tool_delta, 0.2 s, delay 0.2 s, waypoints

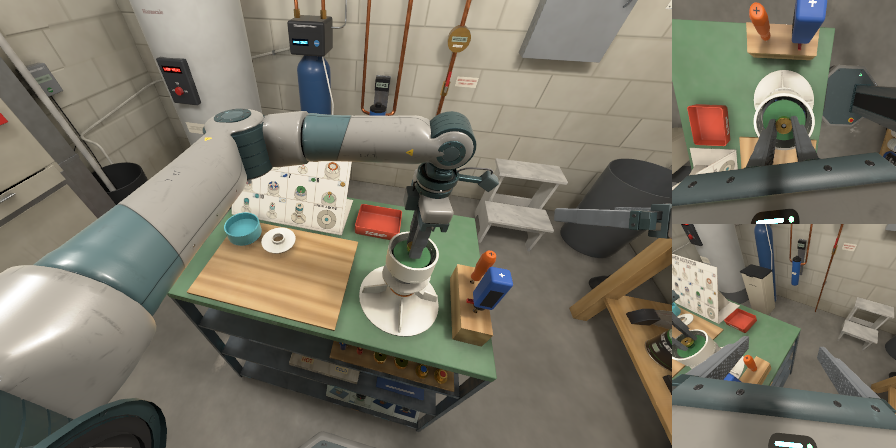R 485 354 370, -18 63 75, 98 11 14, 128. L 174 471 389, 0 100 0, -6 0 -100, 27. Base. Camera 699, 0 72 70, 100 0 0

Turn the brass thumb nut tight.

R500500500500500499500 L500500500500500611473 B500500500
